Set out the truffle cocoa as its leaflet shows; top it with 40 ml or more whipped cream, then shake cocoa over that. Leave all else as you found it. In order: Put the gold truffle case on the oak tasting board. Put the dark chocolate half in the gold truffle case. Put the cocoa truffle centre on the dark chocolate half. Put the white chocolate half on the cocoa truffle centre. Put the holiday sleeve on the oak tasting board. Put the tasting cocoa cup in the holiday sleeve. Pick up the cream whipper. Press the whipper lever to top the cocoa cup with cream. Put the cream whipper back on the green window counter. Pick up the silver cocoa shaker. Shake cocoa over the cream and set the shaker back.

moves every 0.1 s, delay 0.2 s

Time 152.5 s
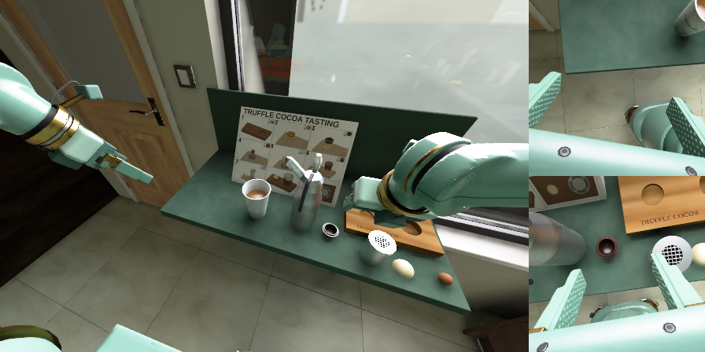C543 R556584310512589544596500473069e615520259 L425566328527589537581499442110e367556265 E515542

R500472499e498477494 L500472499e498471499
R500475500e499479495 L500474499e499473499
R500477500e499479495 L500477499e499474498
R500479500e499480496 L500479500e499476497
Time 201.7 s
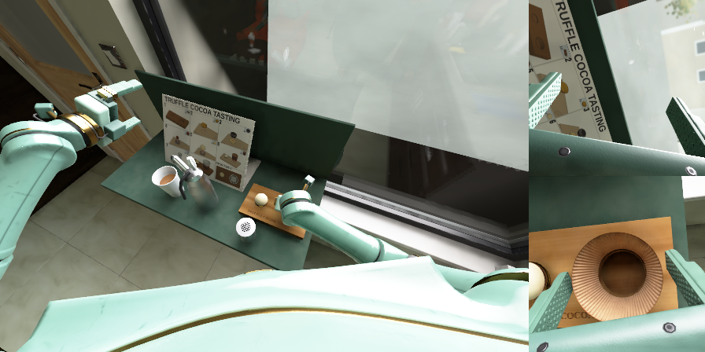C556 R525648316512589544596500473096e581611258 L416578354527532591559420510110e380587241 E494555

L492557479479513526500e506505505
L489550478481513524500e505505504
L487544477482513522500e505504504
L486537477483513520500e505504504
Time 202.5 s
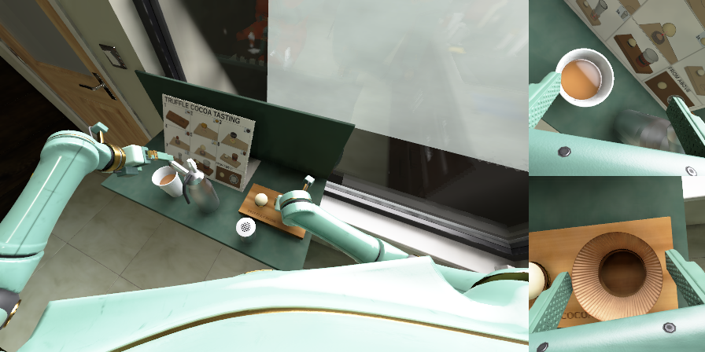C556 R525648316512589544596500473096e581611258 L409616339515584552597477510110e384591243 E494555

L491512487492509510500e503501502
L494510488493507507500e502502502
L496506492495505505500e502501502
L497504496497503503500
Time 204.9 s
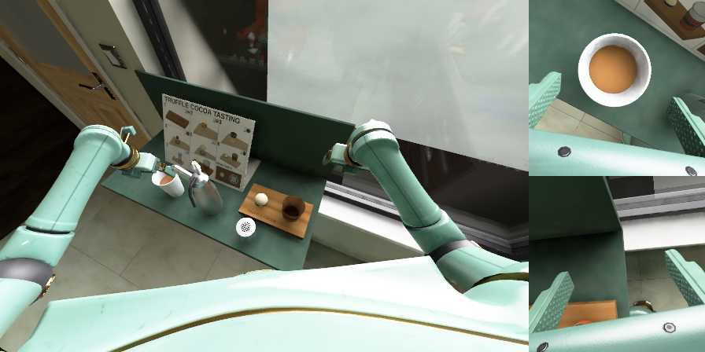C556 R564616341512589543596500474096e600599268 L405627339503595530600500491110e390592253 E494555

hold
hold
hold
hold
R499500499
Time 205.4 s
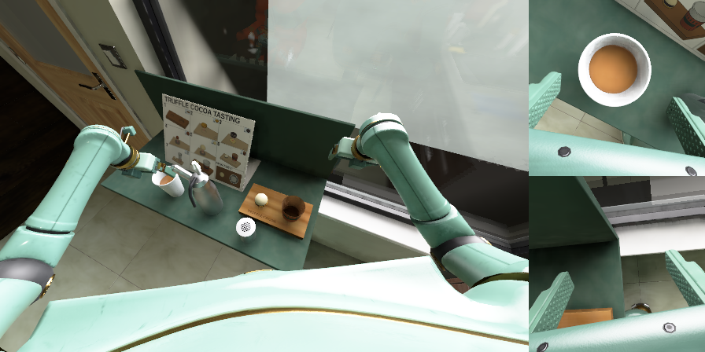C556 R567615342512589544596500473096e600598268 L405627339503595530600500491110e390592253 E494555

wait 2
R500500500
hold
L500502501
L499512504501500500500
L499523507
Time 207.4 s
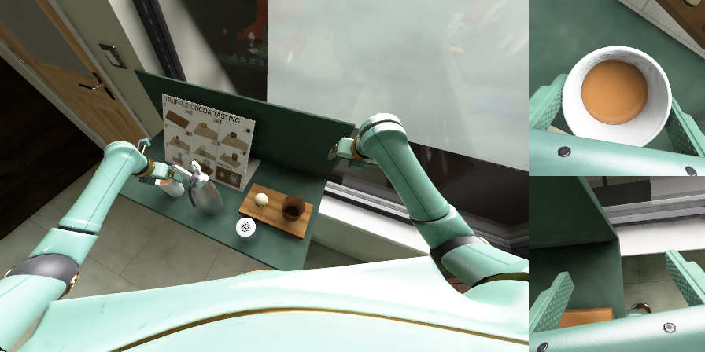C556 R567615342512589544596500473096e600599268 L404644344503595531600500491089e397597255 E494555

hold
hold
hold
L500488499500500500496
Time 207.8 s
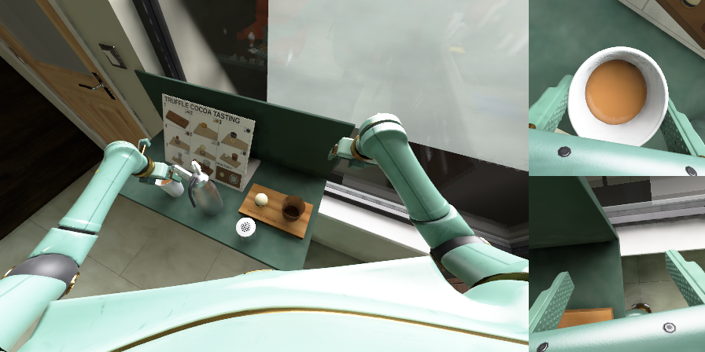C556 R567615342512589544596500473096e600599268 L404644344502595531600501491082e397597255 E494555

L501476497
L502465493500501500500
L504461489500503500500
L505456484500504500500e487490496
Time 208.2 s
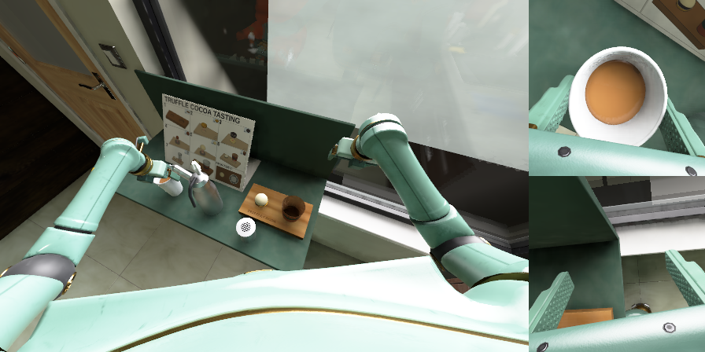C556 R567615342512589544596500473096e600599268 L405640344502595531600500491081e395596255 E494555

L506455481500505500500
L507455479499505500500
L508454479499505500500
L507454479499505500500
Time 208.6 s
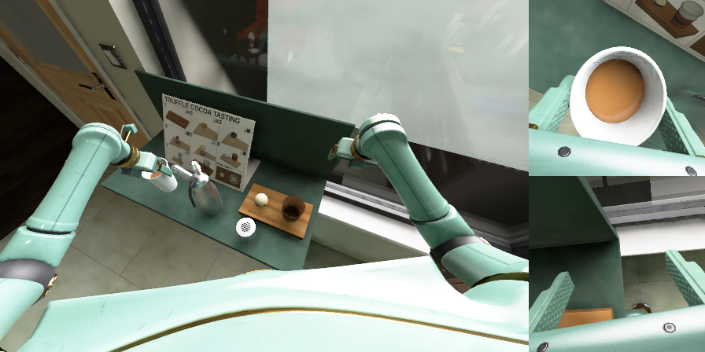C556 R567615342512589544596500473096e600599268 L407623338504595532599501485080e389592253 E494555

L507454478500505500500
L507455478500505500500
L508454478499505500500e481469502
L508453479499505500500
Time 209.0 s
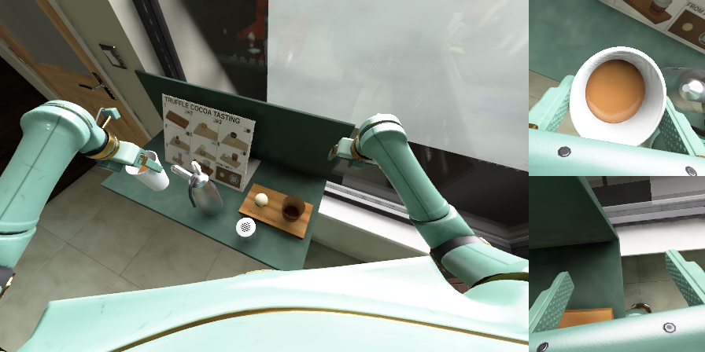C556 R567615342512589544596500473096e600599268 L410604329506595531598501478081e380582252 E494555

L508454479499506500500
L509454478499506500500
L513457479499506499500
L524465481500506500500
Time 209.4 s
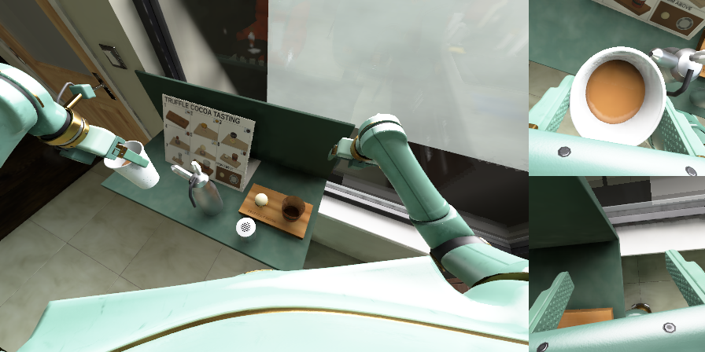C556 R567616342512589544596500473096e600599268 L414585320508595530596501471080e372568252 E494555

L536477484500507500500
L543494490499507500500
L546507496499507499500e518509531
L547515499500506499500e524517532
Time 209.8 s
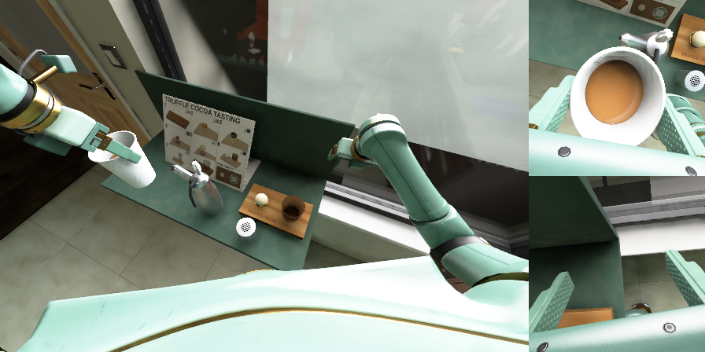C556 R567615342512589544596500473096e600599268 L424572313511595530593501462080e370557257 E494555

L546518500500505500500
L546519500500505500500
L546519500501505499500
L546519501501505499500
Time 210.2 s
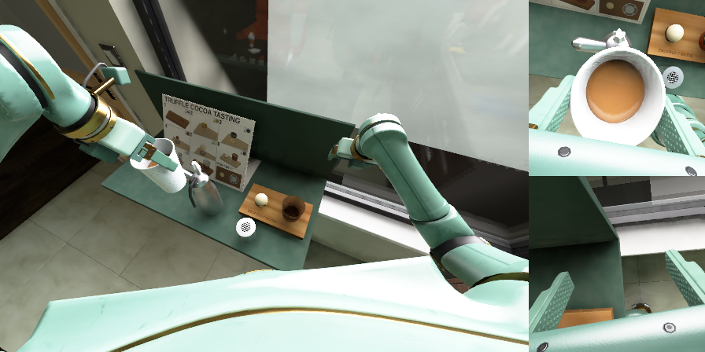C556 R567615342512589544596500473096e600599268 L443577312513595528589501455080e380561270 E494555

L545519501500505499500e536522522
L545520501500506499500
L546520500500506499500
L546519501501505500500
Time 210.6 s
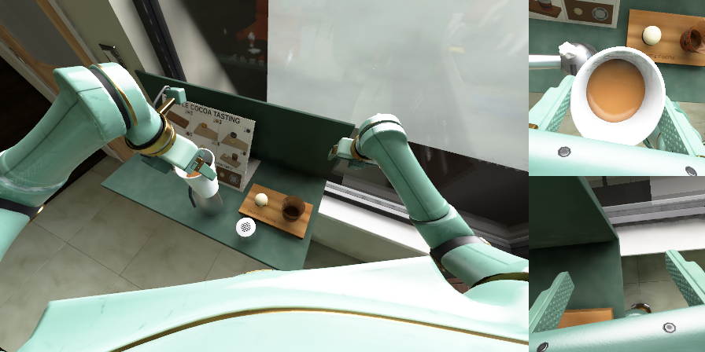C556 R567615342512589544596500473096e600599268 L462586313515595527586501448080e393569281 E494555

L546519501501505500500e542522509
L546519501501505499500
L546520501500505499500
L545520501500505499500
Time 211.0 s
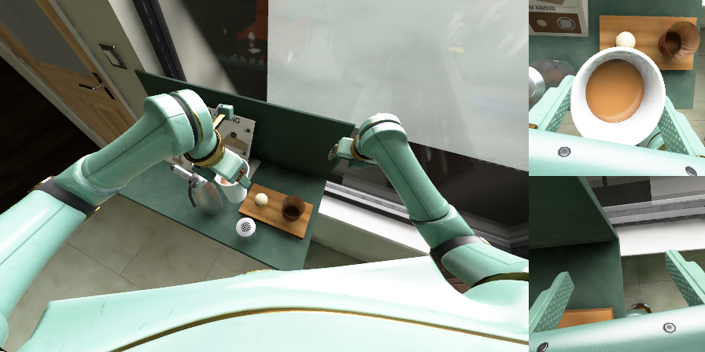C556 R567615342512589544596500473096e600599268 L481595314517595525581501442080e410577287 E494555

L545519501501505499500e544523494
L545519501501505499500e545522490
L546519501501505499500
L544518501501505499500
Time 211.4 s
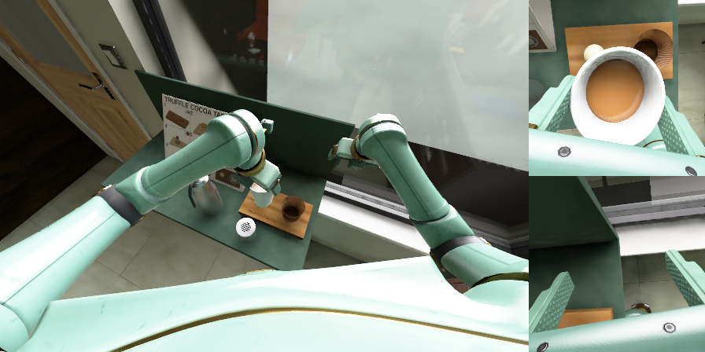C556 R567615342512589544596500473096e600599268 L503605315520595524576500435080e433588286 E494555

L540517501501504499500
L531514501501503499500
L523510500501503500500e520504494
L512504500
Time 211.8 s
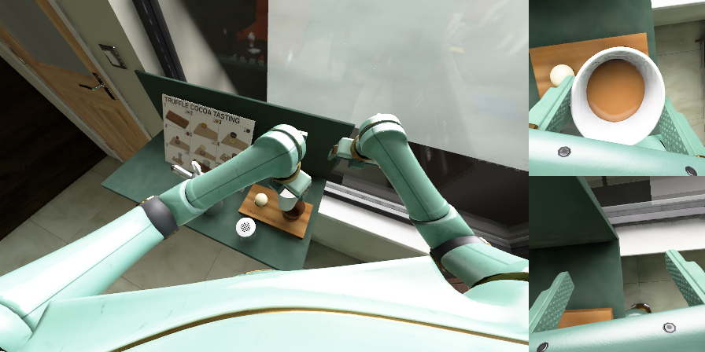C556 R567615342512589544596500473096e600599268 L521613315521595522572500430080e448591283 E494555

hold
L499499500500500499500
hold
L499501500
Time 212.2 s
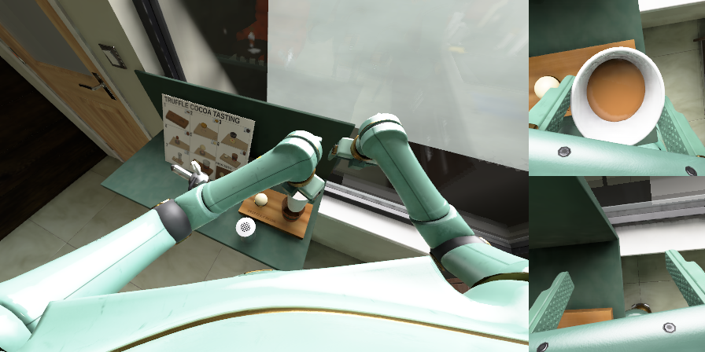C556 R567615342512589544596500473096e600599268 L525615315521595522570501429080e451591282 E494555

L497507503
L494514504
L495522503
L498527501
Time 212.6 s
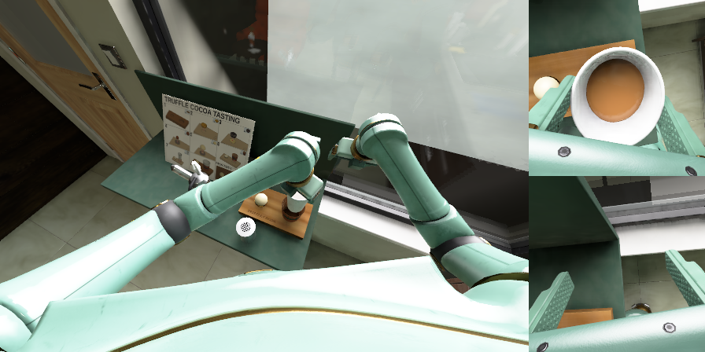C556 R567615342512589544596500473096e600599268 L525616316522595522570500429080e450592282 E494555

L500529500
L500526499
L500521499500500499496
L500516499500500499509
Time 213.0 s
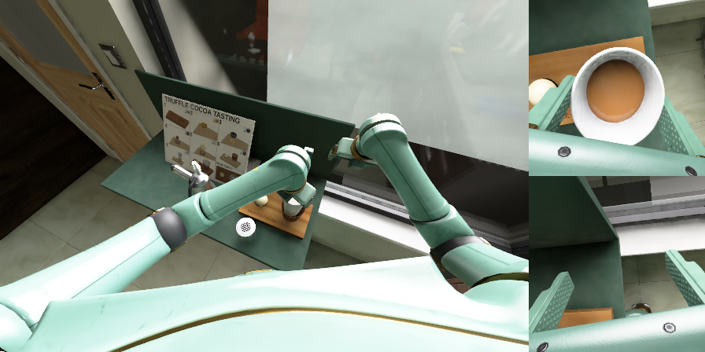C556 R567615342512589544596500473096e600599268 L524627317522595522570500429080e448595279 E494555

L499509499
hold
hold
hold
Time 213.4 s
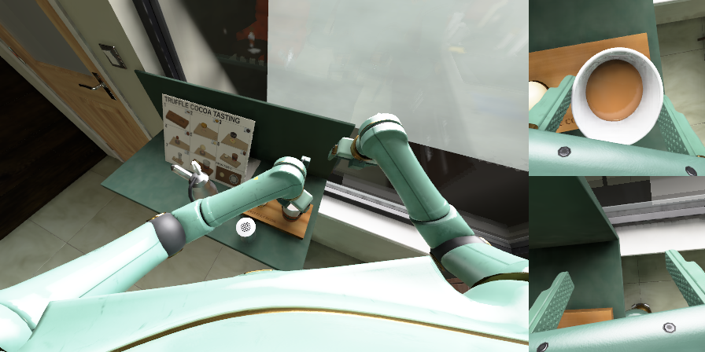C556 R567615342512589544596500473096e600599268 L524635317522595522570500429081e446597277 E494555

hold
hold
L500499500500500500507
hold
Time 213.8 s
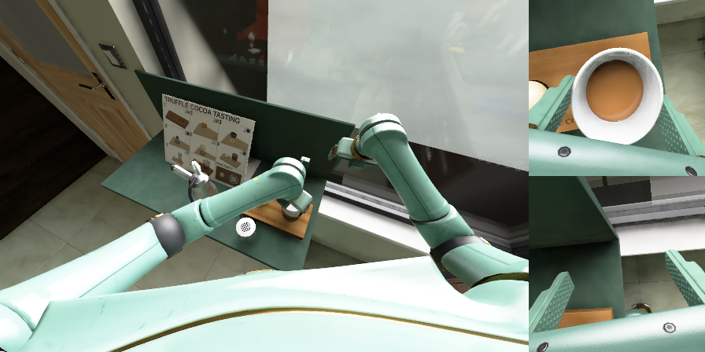C556 R567615342512589544596500473096e600599268 L523635317522595522570500429081e446597277 E494555

L501499500
L502500501
L501504501
L500507500
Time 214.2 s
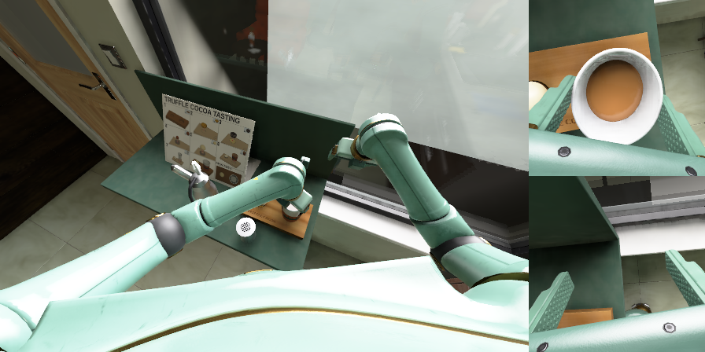C556 R567615342512589544596500473096e600599268 L524635317522595522570500429080e447597277 E494555

L500505499501500500500
hold
hold
hold
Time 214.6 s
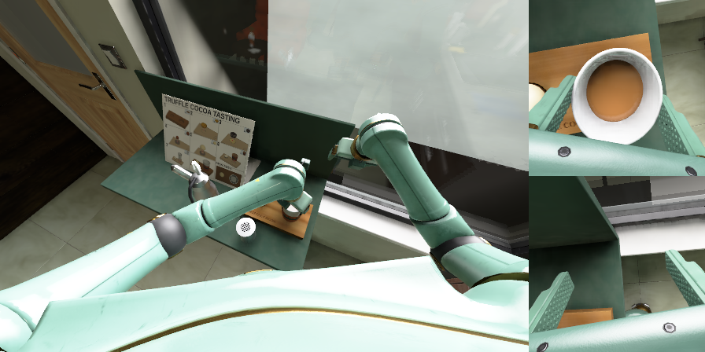C556 R567615342512589544596500473096e600599268 L524637317522595522570500429080e447598276 E494555

L499502500e501502497
L499505500499500500500
L499507499
L499506499
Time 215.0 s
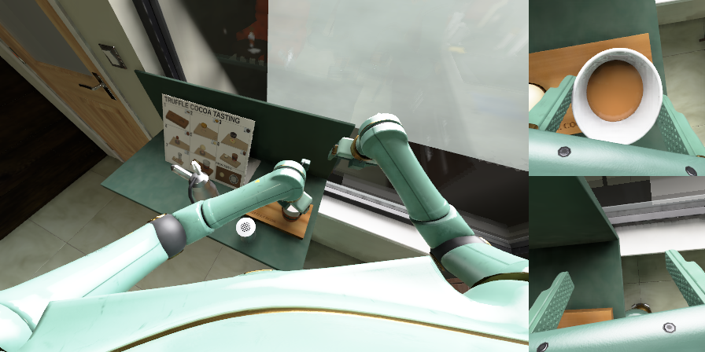C556 R567615342512589544596500473096e600599268 L524638317522595522570500429080e447598275 E494555

hold
L500500500
hold
hold
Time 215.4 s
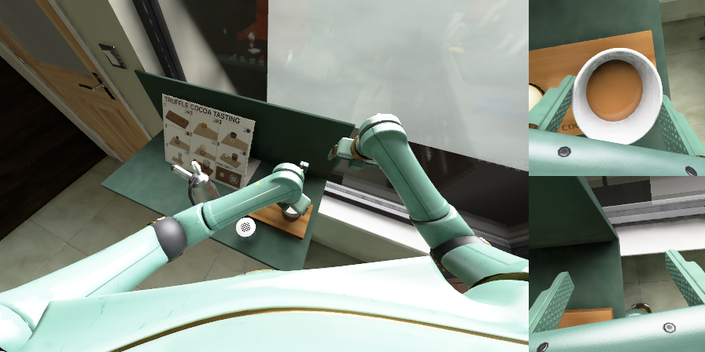C556 R567615342512589544596500473096e600599268 L524641317522595522570500429080e447599275 E494555

L500500499500500500524
hold
hold
hold
